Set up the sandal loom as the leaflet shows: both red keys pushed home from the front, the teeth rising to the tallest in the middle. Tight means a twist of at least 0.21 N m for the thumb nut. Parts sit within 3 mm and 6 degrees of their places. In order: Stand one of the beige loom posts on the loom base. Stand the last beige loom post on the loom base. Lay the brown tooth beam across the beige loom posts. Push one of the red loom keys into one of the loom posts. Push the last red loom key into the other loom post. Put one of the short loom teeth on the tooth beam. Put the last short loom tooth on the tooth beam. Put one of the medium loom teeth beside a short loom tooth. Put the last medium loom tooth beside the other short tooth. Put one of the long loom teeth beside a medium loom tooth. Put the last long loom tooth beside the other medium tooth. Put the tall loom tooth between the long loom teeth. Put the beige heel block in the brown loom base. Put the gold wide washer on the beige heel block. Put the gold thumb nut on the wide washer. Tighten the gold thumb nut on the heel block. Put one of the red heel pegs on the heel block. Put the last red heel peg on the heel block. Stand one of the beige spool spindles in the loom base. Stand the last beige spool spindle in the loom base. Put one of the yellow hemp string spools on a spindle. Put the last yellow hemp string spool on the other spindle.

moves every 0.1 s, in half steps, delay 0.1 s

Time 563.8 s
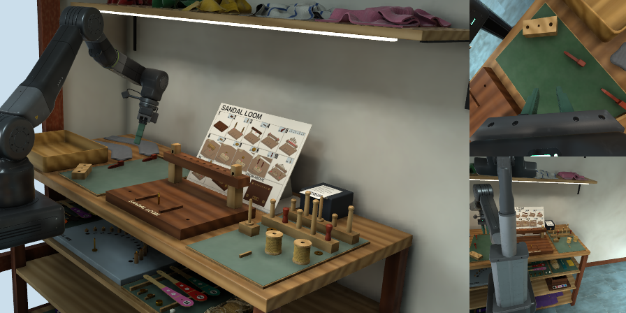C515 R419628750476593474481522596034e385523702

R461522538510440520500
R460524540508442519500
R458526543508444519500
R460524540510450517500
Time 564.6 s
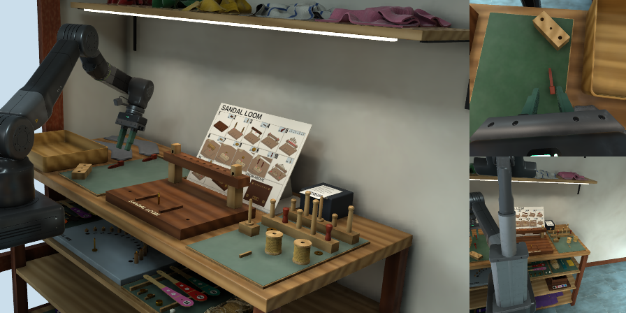C515 R404638766476591466419500558034e379537716

R496500502502500501500
hold
hold
R500498497500500500500
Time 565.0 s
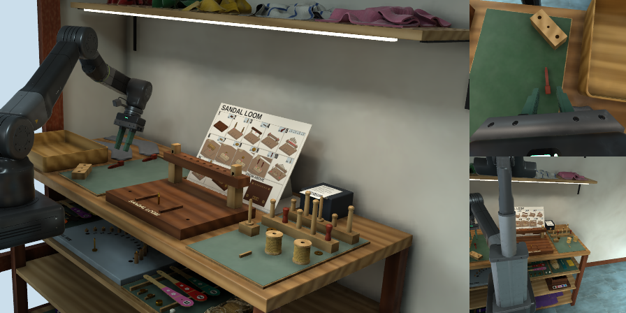C515 R402638768475591466418499557034e378538717

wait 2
R502498497
hold
R501498496
hold
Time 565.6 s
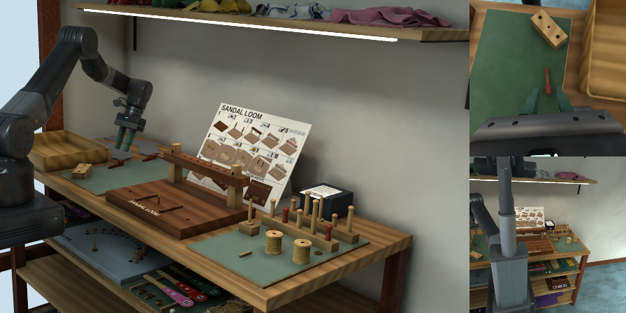C515 R403638767475591466418499557034e378538717

hold
R500520497
R498540496498500499500
R498550496
R498546496
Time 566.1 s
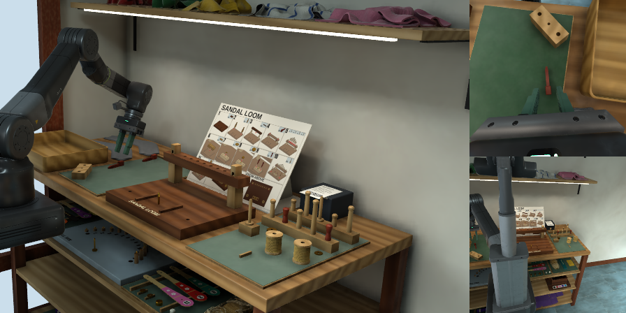C515 R402644767476591465418500557034e379542719

R498534496
R500522497
R498512499
R500506497
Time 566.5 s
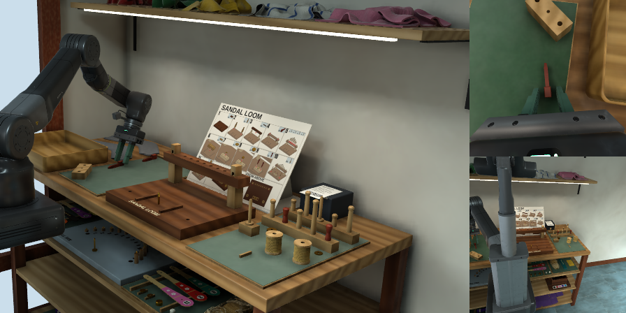C515 R402651767476591465418500557034e379545720

hold
hold
R501498498500498500466
R501500498
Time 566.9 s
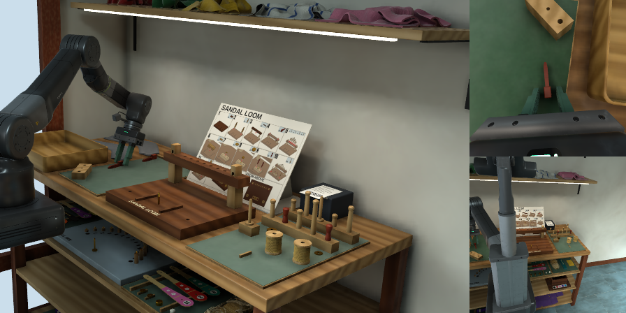C515 R402652767476591465418500557034e379545721

hold
hold
hold
hold
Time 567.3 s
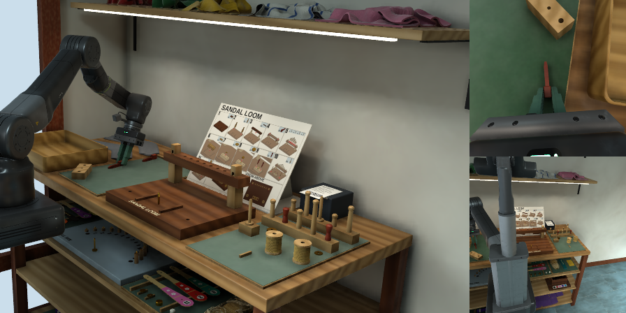C515 R402652767476591465417500556013e379546721

hold
hold
R500482493501504498500
R505468484501508498500
R515462456502520497500
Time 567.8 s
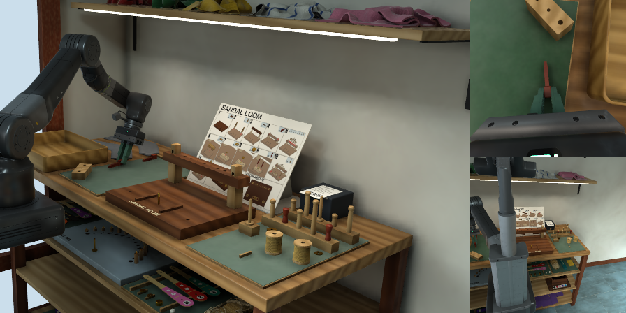C515 R402650766476591466418500558013e379544720

R527468430502532494500
R534470411503544492500
R536476405503550490500
R537478403503556490500
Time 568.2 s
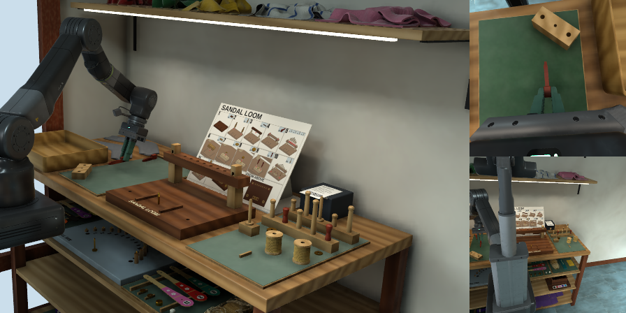C515 R409644751472593475436502577013e383531710

R539480404503558490500
R538480406503560490500
R537480408502562491500
R536482412502562494500
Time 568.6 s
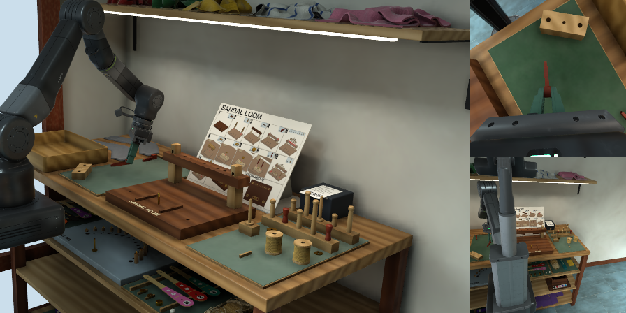C515 R417640732471595489476503597013e388517694

R536482415502562494500
R535482416502562494500
R534482418502562494500
R533484420502562494500
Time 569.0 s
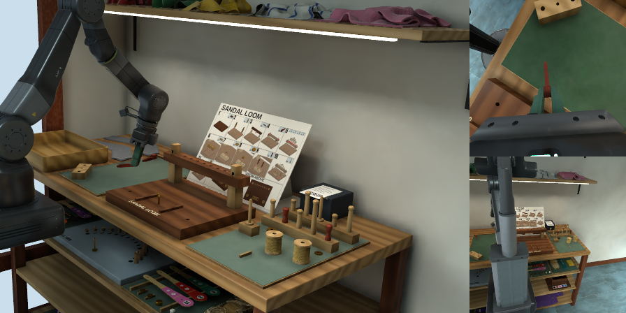C515 R425636713474596505523502597013e391508679

R533484420501562496500
R534484421502562497500
R534482421502562497500
R534482421502562497500
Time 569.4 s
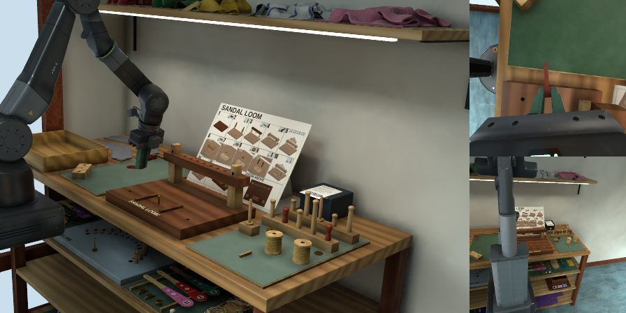C515 R433633697482597517564498576013e392502665

R534482421504562498500
R539484422504562498500
R541482421504562498500
R546482422506562499500
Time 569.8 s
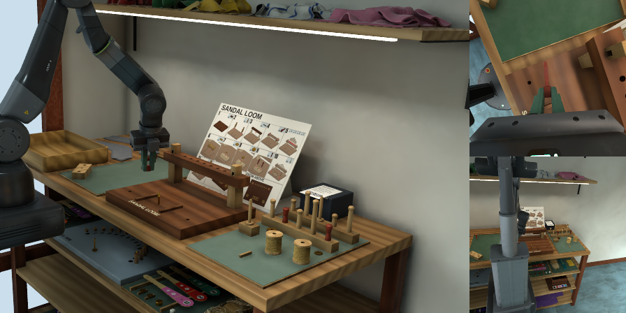C515 R441629680493596526592496539013e391498653

R551482421506562499500
R559482424506562499500
R567480427507562500500
R575478429508560499500
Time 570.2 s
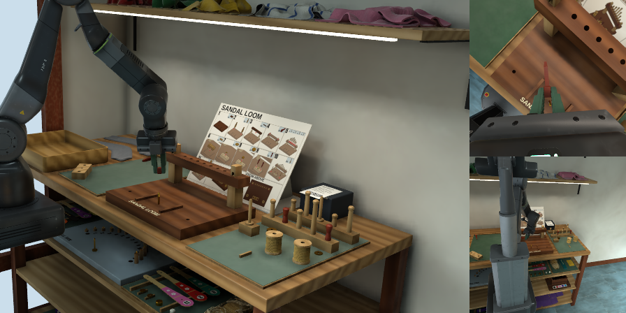C515 R453625663507595531600495493013e392496643

R583478432508560499500
R588478439508558499500
R595480446508556499500
R596482455508550499500
